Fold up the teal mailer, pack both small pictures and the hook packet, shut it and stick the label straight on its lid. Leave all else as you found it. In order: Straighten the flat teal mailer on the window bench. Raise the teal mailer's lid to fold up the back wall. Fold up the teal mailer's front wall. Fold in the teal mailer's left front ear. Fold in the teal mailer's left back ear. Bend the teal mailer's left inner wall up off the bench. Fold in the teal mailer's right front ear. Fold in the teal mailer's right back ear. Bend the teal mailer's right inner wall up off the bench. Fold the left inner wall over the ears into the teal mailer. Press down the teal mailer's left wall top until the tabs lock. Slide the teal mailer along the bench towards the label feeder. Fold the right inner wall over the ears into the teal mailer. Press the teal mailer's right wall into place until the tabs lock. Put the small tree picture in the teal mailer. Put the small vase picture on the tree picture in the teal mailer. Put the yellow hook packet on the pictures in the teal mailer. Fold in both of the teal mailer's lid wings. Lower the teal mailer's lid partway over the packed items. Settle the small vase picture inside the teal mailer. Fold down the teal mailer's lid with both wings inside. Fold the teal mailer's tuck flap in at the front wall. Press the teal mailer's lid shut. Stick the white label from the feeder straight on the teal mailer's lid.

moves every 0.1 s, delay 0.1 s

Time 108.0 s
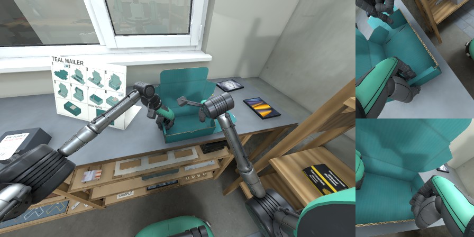C545 R530594345499599513517488598000t521544580i517548624m506543575r490540566l477539559e568602261 L487612342477597494406476474004t514461622i518442624m505441624r488441620l473443609e426570275 E488536

R481494487507482501500i500499500
R481494488507482502500 Li502520491m500509496
R482495488507482502500
R482495488507482501500
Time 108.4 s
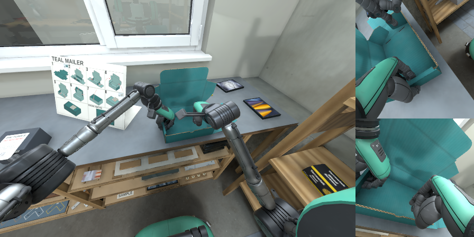C545 R522592340493597522492478597000t521544580i517548624m506543575r490540566l477539559e573602256 L488612342477597494406476474004t514462623i517443624m504442624r487441620l473443609e426570275 E488536

R481494487508482501500
R481494488508481501500
R481495488507481501500
R478496489507483501500
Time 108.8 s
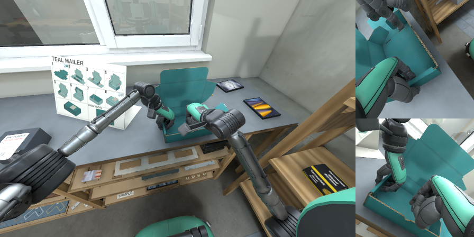C545 R514589335486595529467467589000t521544580i517548624m506543575r490540566l477539559e578602251 L488612342477597494406476474004t513462623i517443624m504442624r487442620l473443609e426570275 E488536

R469500489506487501500
R462507493505492501500
R457517498503499501500
R464519501501503501500
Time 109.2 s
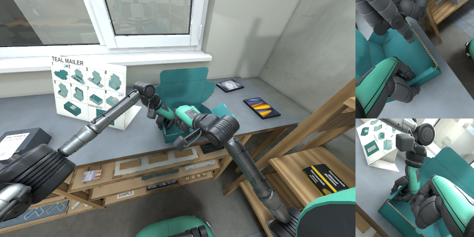C545 R502589331479592534452460578000t521544580i517548624m506543575r490540566l477539559e578602251 L488612342477597494406476474004t513462623i517443624m504442624r487442620l473443609e426570275 E488536

R480511501
R495503501500501500500
hold
hold
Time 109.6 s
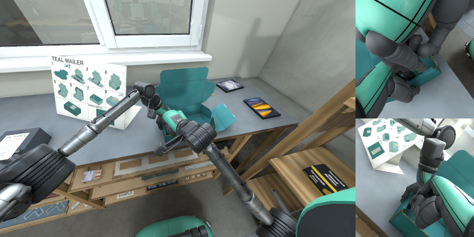C545 R492595331480591536454459579000t521544580i517548624m506543575r490540566l477539559e571604250 L488612342477597494406476474004t513462623i517443624m504442624r487442620l473443609e427570275 E488536

hold
R500504501
R500508502
R500510502
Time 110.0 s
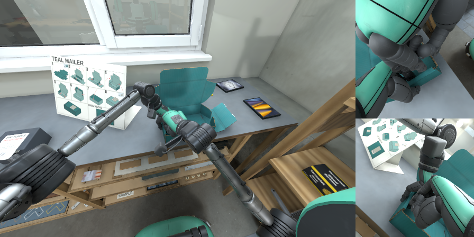C545 R492596332480591536454459579000t521544580i517548624m506543575r490540566l477539559e571604250 L488612343477597494406476474004t513462623i517443624m504442624r487442620l473443609e426570275 E488536

R500509501
R500508500
R500508500 Lt503480492i503517493m500506497
R500510500 Lt501493498i501505498m500502499r500501500
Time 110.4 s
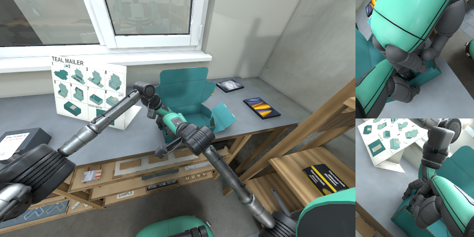C545 R492598332479591536454459579000t521544580i517548625m506543575r490540566l477539559e572604249 L487612343477597494406476474004t513462623i517443624m504442624r487442620l473443609e426570276 E488536

R500512501 Lt502498500i502501500m500499501r500497502
R500512501 Lt504484495i503507498m500503500r500498501
Lt505471487i502515494m501507497r501501500
Lt506468484i501518492m501509496r501504499
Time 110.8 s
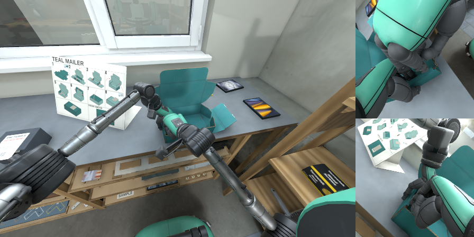C545 R493599332479590537455457578000t521544580i517549625m506543575r490540566l477539559e573604248 L487612343477597494406476474006t514462623i520441625m504441625r487440621l473443609e426570276 E488536

Lt504476489i500514494m500507497r500502499
Lt501492497i500504498m500502499r499500500
Lt500501500i499499500m499499500r499498500
Lt500502500i500498500m500498500r500498500l500498500
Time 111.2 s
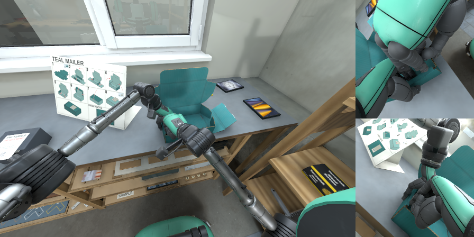C545 R493599332479590537455457578000t521544580i517548625m506543575r490540566l477539559e573604248 L487612343477597494406476474006t514462623i520441625m504440625r487440621l473443609e426570276 E488536

Lt500502500i500498500m500498500r500497500l500497500
Lt500502500i500498500m500497500r500497500l500496500
Ri500498499 Lt500502500i500498500r500499500
Lm500499500
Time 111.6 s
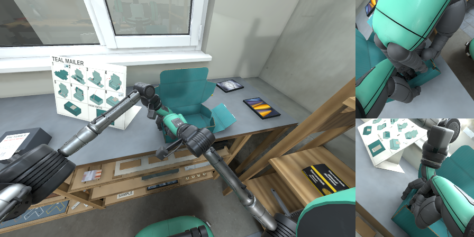C545 R493599332479590537455457578000t521544580i517549625m506543575r490540566l477539559e573604248 L487612343477597494406476474012t514465623i520438625m504437625r487437621l473439609e426570276 E488536

Lt501502500l500497500
Ri500499500 Lt501503501r500500501l500495500
Lt501503501i501500501r500499501l500496500
Ri500498500 Lm500500501
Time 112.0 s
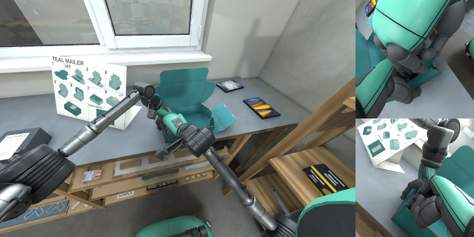C545 R493599332479590537455457578000t521544580i517549625m506543575r490540566l477539559e573604248 L487612343477597494406476474015t514467624i520437625m504437625r487437621l473435610e426570276 E488536

Ri501496499 Lt500501500i501500500
R499509502 Lt500498500i500503500m500502500r500503500l500503500
R499505501 Lt500495500i500505500m500506500r500505500l500505500
R499500501 L500500501t500496500i500505500r500505500l500506500
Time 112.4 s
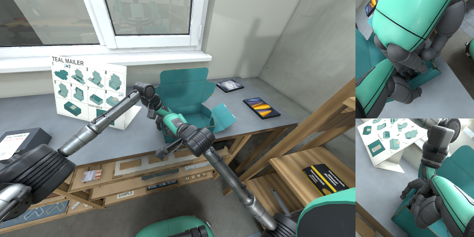C545 R493599332479591537455458578000t521544580i517548625m506543575r490540566l477539559e573604248 L487612343477597494406476474014t515468624i521439626m504438625r487438622l473436610e426570276 E488536

R499494501 Lt500499500i500501500m501500500r500505500l500506500
R502487501 Lt501495498i500503498m500500499
R514475503502499501500i499500500 Lt502489496i500505498m500501499
R527468507504498503500i499502501 Lt502486495i499507497m500503498r501503499
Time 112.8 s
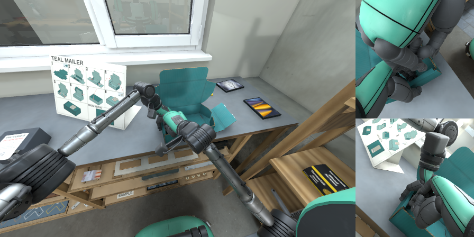C546 R493595332480591536454459579000t521544580i518546624m506543575r490540566l477539559e572604249 L488612342477597494406476474009t515465624i521442625m504440625r487442622l473442610e427570275 E488536

R534466515506497504500 Lr501504498
R534470523506497504500 Lt501487496i499508498m500503499l500501500
R532476531507498504500
R531481537507498504500 Lr500503499
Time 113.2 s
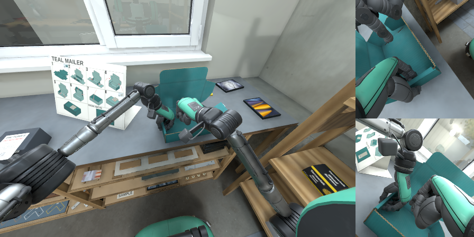C546 R506582339473587542453450573000t521544580i517547624m506543575r490540566l477539559e581601253 L487612342477597494406476474006t515463623i520442625m504442624r488443622l473443610e426570275 E488536

R530483539507498505500 Lt501486495i500509497m500503499l500501500
R529483539507499505500 Li500508497
R528484540506499504500 Lt501487496
R525484541506499504500
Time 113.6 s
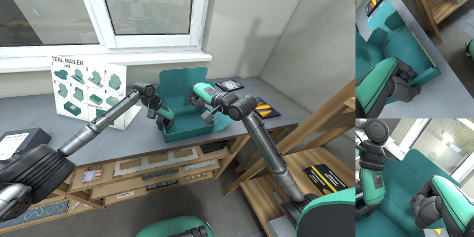C546 R518575355467581549455441567000t521544580i517547624m506543575r490540566l477539559e589595258 L487612342477597494406476474006t515463624i521443625m504442625r487443622l473444610e426570275 E488536

R515487545505499503500
R503492546503499502500 Lt501489496i500506498
R495496538 Lm500502499
R493500528 Lt500490497r501502499
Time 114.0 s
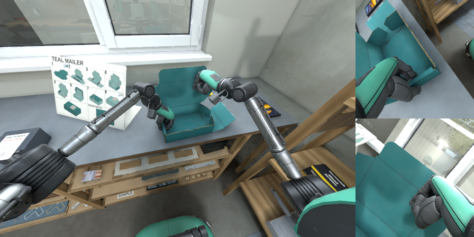C546 R523570374463577553456436563000t521544580i517547624m506543575r490540566l477539559e590590269 L487612342477597494406476474006t515464624i521443625m504442625r487443622l473444610e426570275 E488536

R493503522 Li500505498m501501500
R494504518 Li499506498
R498502502 Lr500501500
R503499485 L499501499
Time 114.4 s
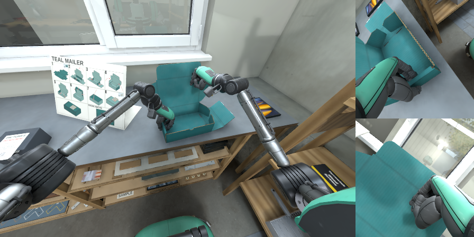C545 R520571382463577553456436563000t521544580i517547624m506543575r490540566l477539559e586587276 L488612343477597494406476474006t515463624i521442625m504442625r488444621l473444610e426570275 E488536

R507497474 L493500496500498500500
R507498472500499499500 L486500493500497500500t500492497
R503502474497494497500 L481500492500496500500i500506498
R498506477494489494500 L481500493500496500500t500493498
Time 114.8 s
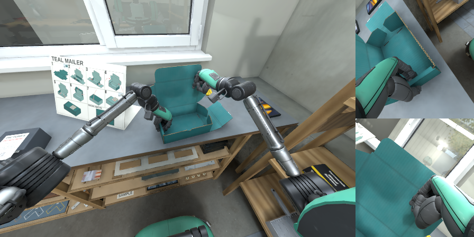C545 R522570372463577552455436562000t521544580i517547624m506543575r490540566l477539559e590589271 L484612341477597493407476472006t515463624i520442625m505442625r488443622l473444610e424570274 E488536

R496508478492486493500 L482500493500495501500
R496508478492485492500 L482500493499495501500t500491497
R496508478493484492500 L482500492499496500500m500502499l500501500
R496508479493484492500 L483500492500496500500
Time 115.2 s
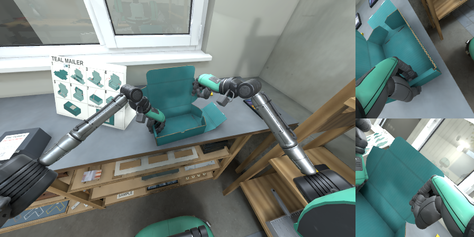C546 R521574363463585537437448558000t521544580i517547624m506543575r490540566l477539559e597584270 L476612338477597492409475466007t515464624i521443625m505442625r488443622l473444610e417572270 E488536

R498508482492485492500 L489500495
R502508486493485492500
R508507493494485492500
R514508499494485491500
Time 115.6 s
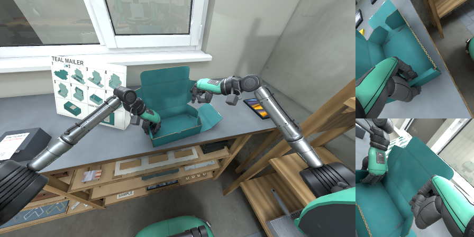C545 R521577355468592521421461547000t521544580i517547624m506543575r490540566l477539559e600579273 L473612336477597491410476463006t515464624i521443625m505442625r488443622l472445610e413573267 E488536

R520506505495485491500 Lt501490497
R524506509496485491500
R526505512496484491500
R525505512496485491500
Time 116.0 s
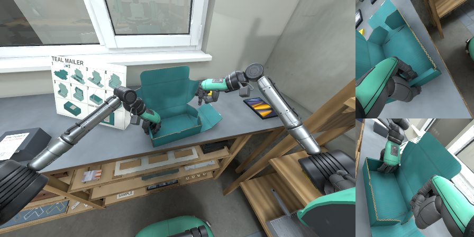C546 R530580357477597509408475531000t521544580i517547624m506543575r490540566l477539559e600574279 L473612336477597491410476463006t515464624i521443625m505442625r488443622l472445610e414573267 E488536

R516502508498491494500
R506501503499497497500
hold
hold
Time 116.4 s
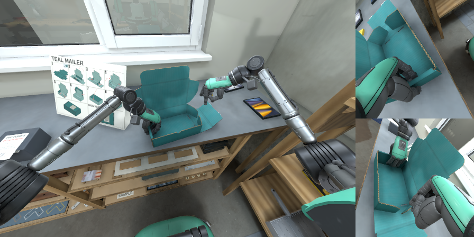C546 R536581360483598504404482521000t521544580i517547624m506543575r490540566l477539559e597570285 L473612336477597491410476463006t515464624i521443625m505442625r488443622l472445610e414573267 E488536

hold
hold
L500499499
hold
hold
L500500499
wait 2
Rt500500502i499504501
Rt499498517i498517504m499501511r500499505l500499501
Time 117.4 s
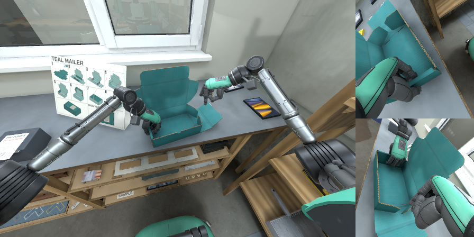C546 R536581360483598504404483521000t521544580i517547624m506543575r490540566l477539559e597570285 L473612336477597491410476463006t515464624i521443625m505442625r488443622l472445610e413573267 E488536

Rt496482538i499534505m498512532r500501524l501497515
Rt494454540i501548501m498541547r498527549l499510539
Rt495450525i503537498m498554538r498555549l495544546
Rt498462506i504525496m499544517r498563528l494566526
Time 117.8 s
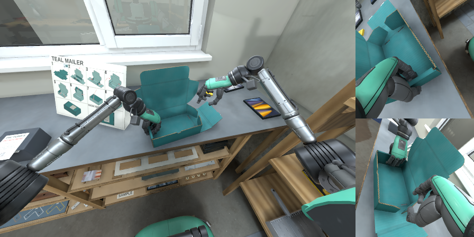C546 R536581360483598504404483521047t516516623i517588628m504567618r488551607l477540589e597570285 L473612336477597491410476463006t515464624i521443625m505442625r488443622l472445610e413573267 E488536

Rt500483498i504512497m500523502r500536507l496550505
Rt500493498m500513499r500517498l499526493
Ri501504499r500508498l500509496
hold
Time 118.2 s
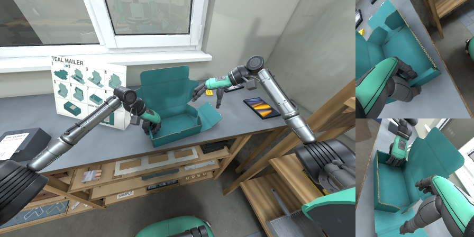C546 R536581360483598504404483521096t515489623i521605625m504604625r488602623l472601604e597570285 L473612336477597491410476463006t515464624i521443625m505442625r488443622l472445610e413573267 E488536

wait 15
Lt502490497m499502499
hold
hold
hold
hold
hold
hold
hold
hold
hold
hold
hold
hold
hold
hold
R501500500t500502501i500499500r500499500 Li500505499
R508503502t500512502i500494501m500494500r500493500l500496502 Lt500496499i500502500m500501500r500501500
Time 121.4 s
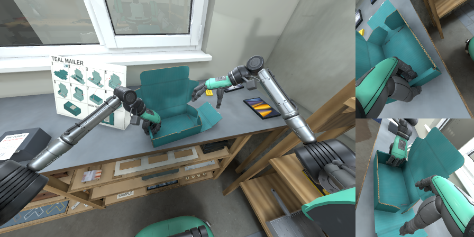C546 R536581360483598504404483521096t515488623i521605625m504606625r487607621l472604602e597570285 L473612336477597491410476463006t515464624i521443625m503442625r488443622l472445610e413573267 E488536

R515506505500500501500t500517502i500489501m500488500r500488500l500492504 Lt500501500i500500499m500499500r500499500
R519508506i500492499m500488500r500487500 Li500499500l500499500
R519508506t500509499m500488500r500487500l500495502 L499496500500499499500t500501500i500498500m500498500r500498500l500498500
R520508506501500501500t500509499i500494499m500488500r500487500l500494503 L497480502502499495500t500502500i500497500m500497500r500497500l500497500e492494500
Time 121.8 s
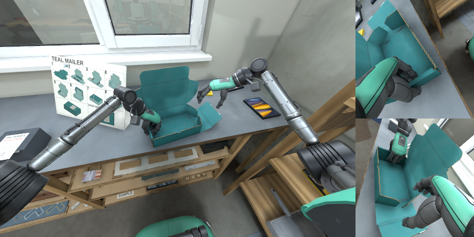C546 R542584362482598504404482521074t515504625i521592626m504594625r488594621l472597606e598570284 L473612336477597491410476463009t515466624i521441625m503441625r488442622l472445610e413573267 E488536

R519507505t500511500i500489500m500488500r500488500l500490503 L495462504504498491500t500503500i500497500m500496500r500496500l500496500
R519507505500499501500t500506500i500487500m500488500r500489500l501487502 L495452502505494489500t500509500i500491500m500491500r500491500l500489500
R519507505t500504500i500489500m500495500r500495500l501486501 L500454500505492489500t500502500i500498500m500498500r500496500l500493500
R519508506500500501500t500502500i500495500m500495500r500496500l500495500 L518469506504494491500t500506500i500494500m500495500r500493500l501492500
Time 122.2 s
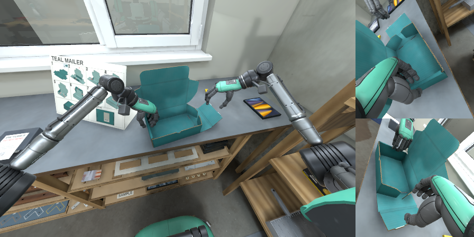C546 R550587364480598504404480520051t515514624i521580625m504579625r488579621l473584609e600570283 L472597337490599496410489457021t515471624i521435625m503434625r488435622l472437610e409570266 E488536

R519508506t500503500i500497500m500497500l500496500 L538485516503499492500t500509500i500491500m501492500r500490500l501490500
R520509506501500501500t500503500 L550495522503502493500t500515500i500485500m501485500r500486500l500486500
R520508506i500497500 L551497523504502493500t500518500i500483500m500483500r500485500l499481500
R519508506500500501500t500508499i500495499m500497499 L550497523504502493500t500518500i500482500m500482500r500483499l499481498
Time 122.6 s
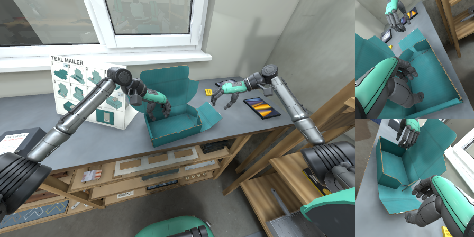C546 R557590366479598505404478520044t515517624i521576625m504576625r488576621l473578609e600569283 L487591343501600500411501455044t515482624i521423625m504423625r488423622l473423610e415570270 E488536

R518508506500500501500t500502500i500499500m500499500 L550497522504503492500t500518500i500482500m500483500r500483500l500483496
R517510506t500499500i500502500 L550497523505503492500t500517499i500486500m500483500r500483500l501489495
R517512506500500501500 L550500522505502492500t500516498i500486498m500485500r500487500l500488494
R516513505t500498500m500501500 L549507521505501493500i500491499r500491499
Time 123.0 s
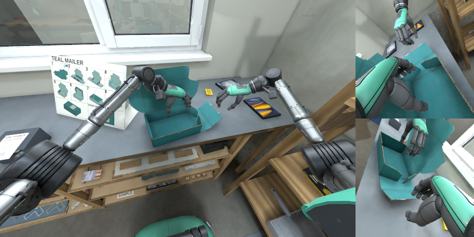C546 R565594369477597505405477520040t515519624i521574625m504575625r488576621l473578609e600568284 L508589353512599505410513459088t515505624i521402626m504401625r487401622l473404607e430568277 E488536

R514514505501500501500 L544516519504501492500r500494499l499493497e531495507
R509518503501500501500 L529533513505500492500e515503500
R503523501501500502500 L512545506505499492500r500498500e500511493
R497525498500500502500 L502543501503499494500e497514492
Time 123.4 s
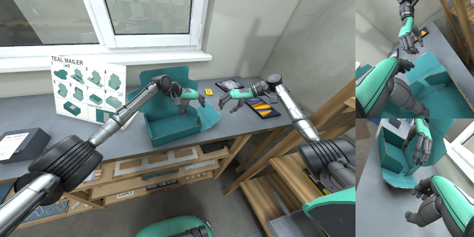C546 R570601371475597505405475520042t515518624i521575625m504576625r488576621l473578609e598568285 L523598359523597510411525461096t515513623i521394624m504394625r487393621l472396602e442567280 E488536

R494522497500500502500 L499530500
R495515497 L500516500
R498505499
hold
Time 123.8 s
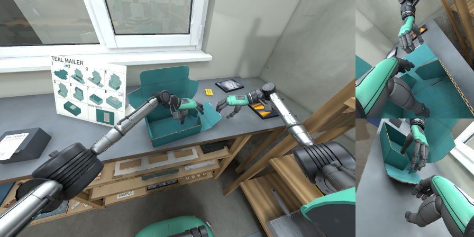C546 R568609370473596505406472520042t515518624i521575625m504576625r488576621l473578609e597571284 L524609360527596512413529461096t515513623i521394624m504394625r487393621l472396602e442571278 E488536

hold
hold
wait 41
L500503499501500500500
L499506499501500499500
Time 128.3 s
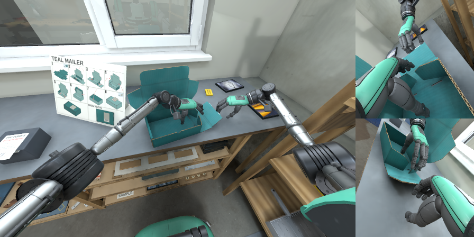C546 R568609370473596505406473520042t515518624i521575625m504576625r488576621l473578609e597572284 L524609360527596512413529461096t515513623i521394624m504394625r487393621l472396602e443571278 E488536

L499508500
L499507500500500499500
L498505499501500498500
L497502498502500497500t500497501i500502501m500502500r500503500l500502501
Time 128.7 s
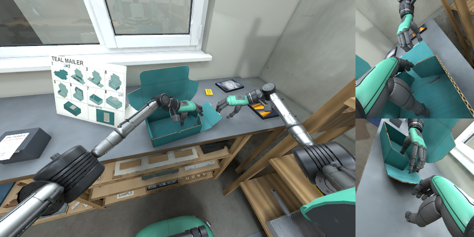C546 R568609370473596505406473520042t515518624i521575625m504576625r488576621l473578609e597572284 L524612360528595513413531461096t515513623i521394624m504394625r487393621l472396602e443572277 E488536

L495502498502500497500t501496501
R498499500 L495502498501500496500t501495502i500505501m500503500r500503500l500501501
R492495498500499500500 L495503498501500496500t501494502i500502501m500501501r500503500l500502501
R485491495500498500500 L496504498502500496500t500491502i500503501m500502500r500506500l500504502
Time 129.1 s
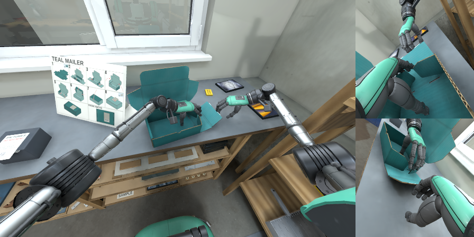C545 R567609370473596505406473519042t515518624i521575625m504576625r488576621l473578609e597572285 L523611359532594515415535462095t515509624i521400626m504396625r487396621l472397603e441575275 E488536

R481487493500497500500 L495504498502500496500t500487502i500502500m500502500
R480486493500495500500 L495505498502500496500t500486502i500503501m500503500r500502501
R481484494500494499500 Lr500502501l500501501
R483483496500493498500i501500500 L500505500t500490501i500502501m500502501l500502501
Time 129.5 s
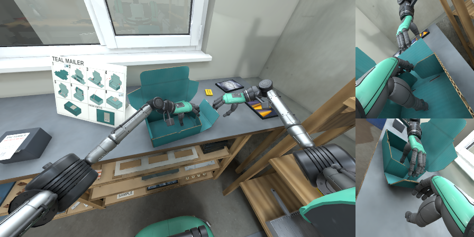C545 R560603368473596504405473514042t515518624i520575625m504576625r488576621l473578609e597573284 L521611359535592517416539462084t515500626i521402627m504399625r487401622l472401605e438577274 E488536

R484482496500493498500 Lm500502500r500501500l500497498
R484482496500493499500 Lm500501500l500499499
R487487497500493500500i501502501 Lt500502500i500499500m500499500l500496498
R492493499500495501500 L501502499m500499500l501501501
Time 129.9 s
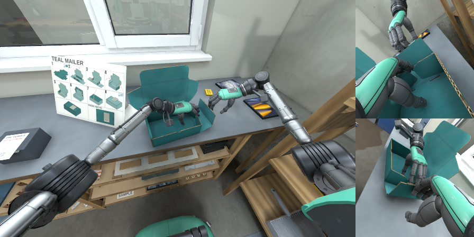C545 R554597365475597502403475505042t515518624i521574625m504576625r488576621l473578609e596571286 L521611359536592517416540463077t515494626i521403627m504401626r487402622l472399604e438577273 E488536

R496499499500497501500 L503493501500500499500t501505499r500499500
R498500500500499501500 L506483502t501508499i500498499r500498500l500502501
Ri500502500 L506474502500500500500t500510498
L504472501499500502500i500497499r500498499
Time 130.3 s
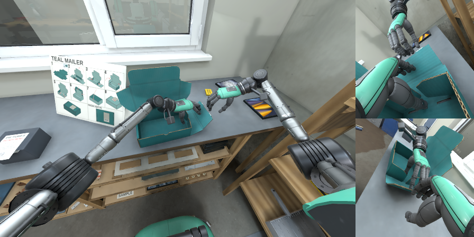C546 R552596365474597501403474501043t515518624i522576626m504576625r488576621l473578609e594571287 L522607359536592517416540463084t515501625i521404627m504400626r487400622l473400605e438576274 E488536

Ri499500499 L500471500498500504500i500495498
L496472498497500505500
Ri499499500 L485476494497500507500
L475480490497500508500
